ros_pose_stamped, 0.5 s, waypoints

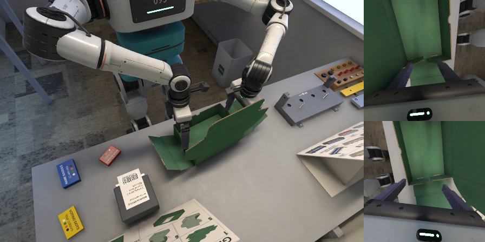R 463 -78 107, 11 3 -99, 96 -27 9, 125. L 494 160 86, -4 0 -100, -100 -1 4, 83. Base. Camera 777 -290 749, -46 31 -83, 49 87 6
right_pose: {position: {x: 0.4633, y: -0.0782, z: 0.1071}, orientation: {x: 0.796, y: 0.602, z: 0.051, w: 0.020}}
right_gripper: {position: 0.1249}
left_pose: {position: {x: 0.4940, y: 0.1605, z: 0.0857}, orientation: {x: 0.710, y: -0.704, z: -0.015, w: 0.014}}
left_gripper: {position: 0.0831}
base: {forward: 0.0000, left: 0.0000, turn_left: 0.000}

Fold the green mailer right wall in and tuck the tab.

right_pose: {position: {x: 0.4845, y: -0.1515, z: 0.1503}, orientation: {x: 0.970, y: 0.191, z: 0.122, w: -0.092}}
right_gripper: {position: 0.0295}
left_pose: {position: {x: 0.4924, y: 0.1614, z: 0.0744}, orientation: {x: 0.710, y: -0.704, z: -0.021, w: 0.019}}
left_gripper: {position: 0.0837}
